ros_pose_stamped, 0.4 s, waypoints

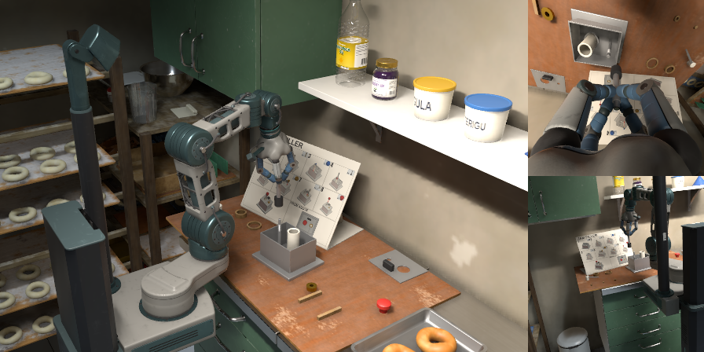R 504 138 278, 23 8 -97, 44 88 17, 8, tips 0 -12 156, 14 0 156, 0 14 156, -13 0 156. Base. Camera -459 -1307 1117, 48 76 -43, 85 -53 0
pose: {position: {x: 0.5039, y: 0.1376, z: 0.2775}, orientation: {x: 0.237, y: 0.964, z: 0.065, w: 0.101}}
gripper: {position: 0.0078}
thumb: {thumb_x: 0.0000, thumb_y: -0.0124, thumb_z: 0.1563}
index: {index_x: 0.0136, index_y: 0.0000, index_z: 0.1563}
middle: {middle_x: 0.0000, middle_y: 0.0144, middle_z: 0.1562}
ring: {ring_x: -0.0131, ring_y: 0.0000, ring_z: 0.1564}
base: {forward: 0.0000, left: 0.0000, turn_left: 0.000}

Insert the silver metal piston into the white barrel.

pose: {position: {x: 0.5022, y: 0.0633, z: 0.2645}, orientation: {x: 0.314, y: 0.943, z: 0.051, w: 0.101}}
gripper: {position: 0.0000}
thumb: {thumb_x: 0.0000, thumb_y: 0.0020, thumb_z: 0.1482}
index: {index_x: -0.0082, index_y: 0.0000, index_z: 0.1427}
middle: {middle_x: 0.0000, middle_y: -0.0079, middle_z: 0.1427}
ring: {ring_x: 0.0094, ring_y: 0.0000, ring_z: 0.1425}
base: {forward: -0.0003, left: 0.0000, turn_left: 0.000}
